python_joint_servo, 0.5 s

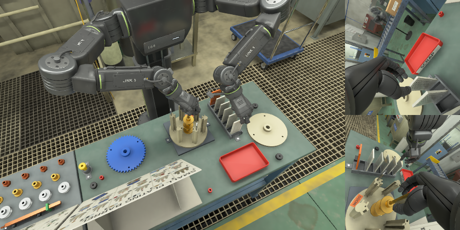R joints 105 43 -114 128 60 -44 52, 431 -48 172, 0 0 -100, 68 74 0, 28, tips 12 19 105, 20 59 105, 5 59 106, -8 34 55, -18 34 49. L joints 104 29 -122 109 51 -73 84, 539 130 135, 1 31 -95, -100 4 0, 17, tips 13 -24 104, 20 -54 105, 5 -54 105, -8 -34 56, -18 -33 50. Torso joints 769. Base. Camera 837 -281 824, -53 21 -82, 44 90 -6
right.servo_j([1.824, 0.749, -1.997, 2.233, 1.042, -0.777, 0.904])
right.gripper.move(0.028)
right.move_thumb(0.012, 0.019, 0.105)
right.move_index(0.020, 0.059, 0.105)
right.move_middle(0.005, 0.059, 0.106)
right.move_ring(-0.008, 0.034, 0.055)
right.move_little(-0.018, 0.034, 0.049)
left.servo_j([1.810, 0.501, -2.128, 1.902, 0.897, -1.277, 1.468])
left.gripper.move(0.017)
left.move_thumb(0.013, -0.024, 0.104)
left.move_index(0.020, -0.054, 0.105)
left.move_middle(0.005, -0.054, 0.105)
left.move_ring(-0.008, -0.034, 0.056)
left.move_little(-0.018, -0.033, 0.050)
torso.move(0.769)
base.move(0.000, 0.000, 0.000)

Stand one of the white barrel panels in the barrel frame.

right.servo_j([1.985, 0.774, -1.944, 2.257, 1.216, -0.884, 0.969])
right.gripper.move(0.014)
right.move_thumb(0.013, 0.027, 0.104)
right.move_index(0.020, 0.054, 0.105)
right.move_middle(0.005, 0.054, 0.105)
right.move_little(-0.017, 0.033, 0.050)
left.servo_j([1.748, 0.486, -2.146, 1.874, 0.833, -1.260, 1.502])
left.gripper.move(0.008)
left.move_thumb(0.013, -0.029, 0.104)
left.move_index(0.020, -0.049, 0.105)
left.move_middle(0.005, -0.050, 0.105)
left.move_ring(-0.009, -0.034, 0.056)
